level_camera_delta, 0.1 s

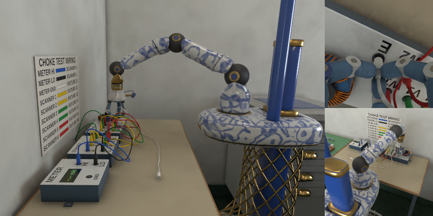R -224 325 1232, 0 100 1, -4 1 -100, 7, tips 0 -12 133, 9 6 133, -10 6 133. Base. Camera 1210, 1 21 98, 100 -3 0

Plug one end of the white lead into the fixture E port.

R500507500500500500493t500510493i487491488m515491488 B500500500
